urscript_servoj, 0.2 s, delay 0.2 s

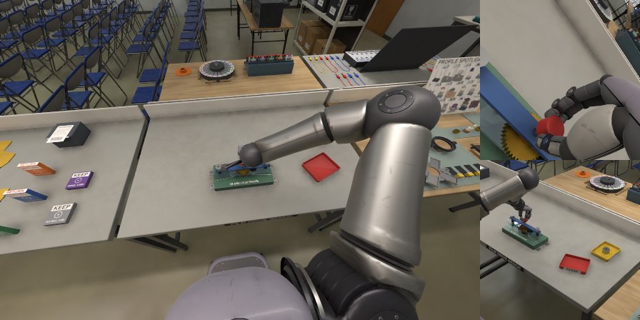R joints 124 31 38 121 52 49 -73, 481 -72 915, 0 0 -100, 100 -1 0, 15, tips 12 24 104, 19 51 105, 6 52 105, -8 36 47. Torso joints 789. Base. Head -8 55. Camera 122 -11 1451, 57 -8 -82, -14 -99 0
servoj([2.1563, 0.5377, 0.6587, 2.1181, 0.9035, 0.8491, -1.2713])
rq_move(208)
set_thumb([0.012, 0.024, 0.104])
set_index([0.019, 0.051, 0.105])
set_middle([0.006, 0.052, 0.105])
set_ring([-0.008, 0.036, 0.047])
set_torso([0.789])
set_base([0.000, 0.000, 0.0000])
set_head([-0.1380, 0.9596])

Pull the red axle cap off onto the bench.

servoj([2.1040, 0.3554, 0.7462, 1.9290, 1.0606, 0.8389, -1.3184])
rq_move(254)
set_thumb([0.014, 0.039, 0.100])
set_index([0.018, 0.043, 0.102])
set_middle([0.005, 0.044, 0.102])
set_base([0.000, 0.000, -0.0001])
set_head([-0.1366, 0.9576])
